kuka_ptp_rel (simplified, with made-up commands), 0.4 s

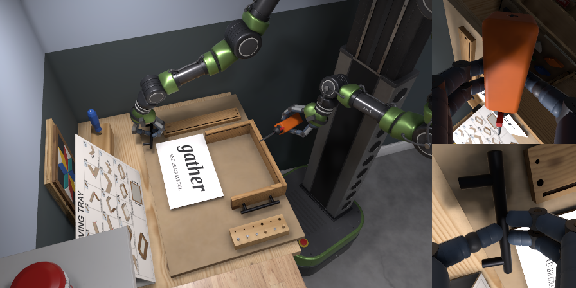R joints 12 25 52 -11 -46 -160, 625 -352 902, -12 6 -99, -88 46 13, 3, tips 0 -10 124, 12 10 129, -12 10 129. L joints -86 -26 112 -18 -85 12, 187 -72 955, 40 -61 -68, 0 74 -67, 35, tips 0 28 145, 12 -25 145, -12 -25 145. Torso joints 827. Base. Camera 893 571 1951, -33 -55 -77, -84 54 -3

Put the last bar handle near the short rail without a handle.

R: PTP_REL {A1 -0.52, A2 -4.87, A3 8.93, A4 -8.45, A5 -5.42, A6 17.50}
R: GRIP(0.0)
L: GRIP(20.4)
